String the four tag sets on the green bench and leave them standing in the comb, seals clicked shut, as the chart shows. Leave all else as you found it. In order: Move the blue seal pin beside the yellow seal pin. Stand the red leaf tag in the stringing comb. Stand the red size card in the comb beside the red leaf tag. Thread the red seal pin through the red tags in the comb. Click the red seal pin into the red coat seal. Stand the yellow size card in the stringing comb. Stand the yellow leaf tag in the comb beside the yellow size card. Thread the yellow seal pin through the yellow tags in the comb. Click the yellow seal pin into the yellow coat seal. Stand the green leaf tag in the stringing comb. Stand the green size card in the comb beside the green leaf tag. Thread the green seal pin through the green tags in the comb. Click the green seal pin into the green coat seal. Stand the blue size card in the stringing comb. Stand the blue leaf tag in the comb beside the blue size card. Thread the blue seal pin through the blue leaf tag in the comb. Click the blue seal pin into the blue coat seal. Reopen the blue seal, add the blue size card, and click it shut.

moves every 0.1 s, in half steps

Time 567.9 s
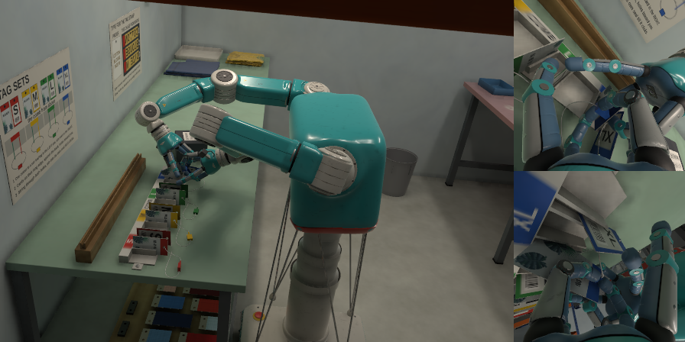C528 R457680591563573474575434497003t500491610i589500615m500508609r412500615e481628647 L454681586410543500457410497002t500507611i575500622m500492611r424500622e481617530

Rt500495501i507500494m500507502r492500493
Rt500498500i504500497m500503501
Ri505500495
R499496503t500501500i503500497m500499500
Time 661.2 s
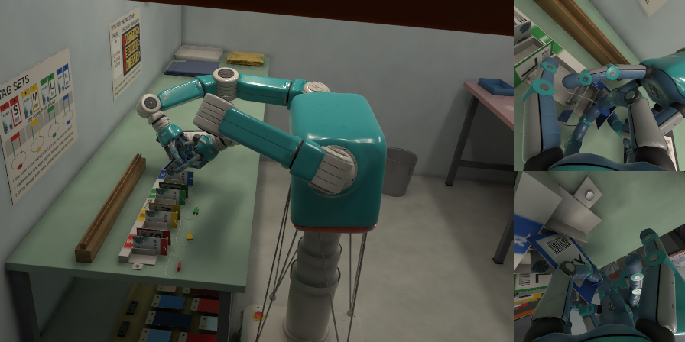C528 R456677602564572474575434504000t500495611i575500622m500504610r424500622e482629655 L453677596418557505443418505002t500508611i576500621m500492611r425500622e483611532

R502496495t500506495m500491493
Rt500507495m500490493 L504498505
Rt500508494m500489491
Rt500508494m500488490r501500500
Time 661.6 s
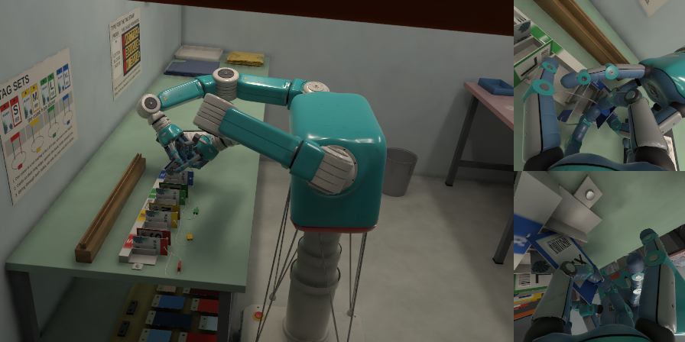C528 R456677602564572474575434504000t500496610i575500622m500503610r424500622e482629655 L453677596418557505443418505002t500508611i576500621m500492611r425500622e483611532

hold
Rt500508494
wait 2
Rt500504497m500493495 L504498500
R502494499t500499500m500499500
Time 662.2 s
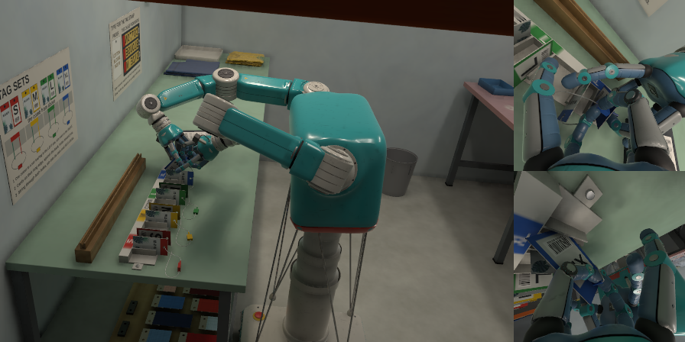C528 R456677602564572474575434504000t500496611i575500622m500503610r425500622e482629655 L453677596418557505443418505002t500508611i576500621m500492611r425500622e483611532

R503496501t500495500i506500497m500505500r494500497 L504498498
R501496502t500491500i511500494m500509500r489500494
Rt500492500i515500491m500510500r485500491
Rt500493499i512500493m500507500r488500492
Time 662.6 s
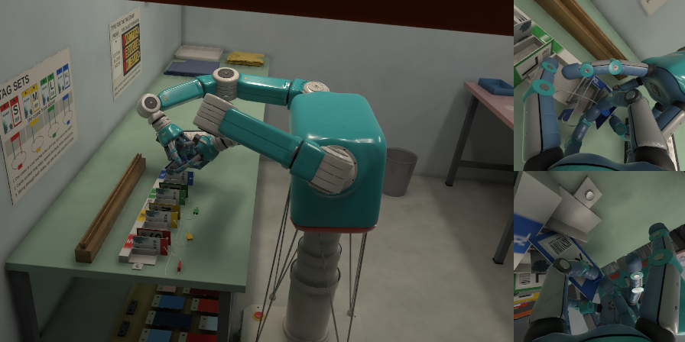C528 R456677602564572474575434504011t500487611i587500615m500511611r414500616e482628655 L453678596418558506443418506002t500508611i576500621m500492611r425500622e483611532

R501496502t500498500i508500495m500503501r492500494 L499496498
Rt500501500i506500495r495500496
R500496500i505500496
Rr498500499
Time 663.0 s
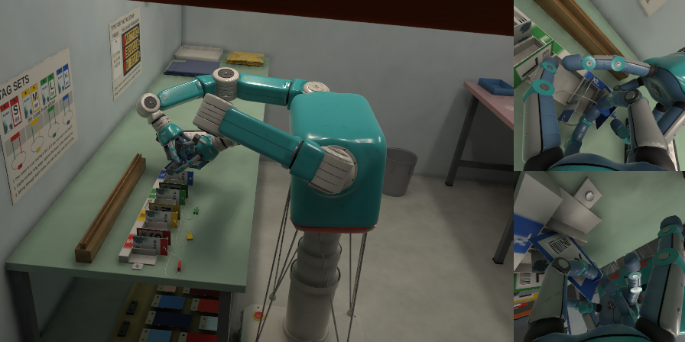C528 R455677603564572474575434504013t500487611i595500610m500513611r408500611e482628655 L453678596418557506443418506002t500508611i576500621m500492611r425500622e483611532

hold
Rr499500500
Rr498500499
Rr497500498
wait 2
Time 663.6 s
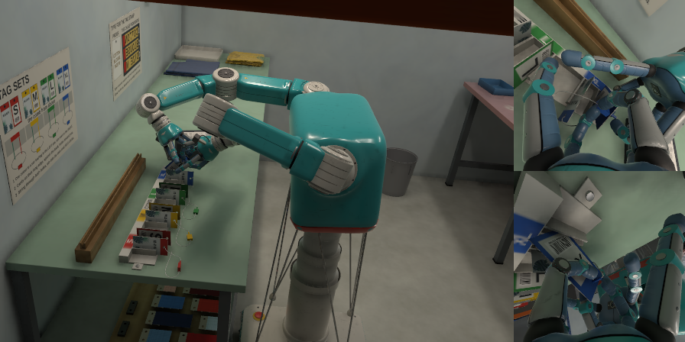C528 R455677603564572474575434504012t500487611i596500609m500513611r404500608e482628655 L453678596418557506443418506002t500508611i576500621m500492611r425500622e483611532

hold
hold
hold
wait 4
L504496498
